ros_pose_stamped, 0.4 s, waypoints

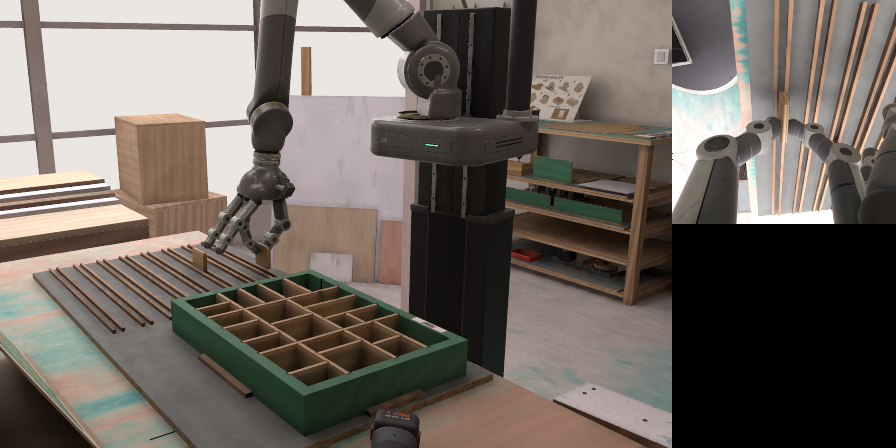R 362 -220 79, 10 -2 -99, 97 -20 11, 2, tips 0 -14 175, 30 115 165, 0 12 177, -30 113 166. Base. Camera 1335 906 502, -71 -66 -25, -68 73 0
pose: {position: {x: 0.3619, y: -0.2196, z: 0.0790}, orientation: {x: 0.774, y: 0.630, z: 0.033, w: 0.041}}
gripper: {position: 0.0020}
thumb: {thumb_x: 0.0000, thumb_y: -0.0136, thumb_z: 0.1747}
index: {index_x: 0.0303, index_y: 0.1152, index_z: 0.1647}
middle: {middle_x: 0.0000, middle_y: 0.0117, middle_z: 0.1769}
ring: {ring_x: -0.0303, ring_y: 0.1131, ring_z: 0.1664}
base: {forward: 0.0000, left: 0.0000, turn_left: 0.000}

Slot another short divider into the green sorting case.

pose: {position: {x: 0.3691, y: -0.2006, z: 0.1455}, orientation: {x: 0.775, y: 0.630, z: 0.033, w: 0.041}}
gripper: {position: 0.0000}
thumb: {thumb_x: 0.0000, thumb_y: 0.0113, thumb_z: 0.1614}
index: {index_x: 0.0303, index_y: 0.1026, index_z: 0.1730}
middle: {middle_x: 0.0000, middle_y: -0.0265, middle_z: 0.1534}
ring: {ring_x: -0.0303, ring_y: 0.1033, ring_z: 0.1722}
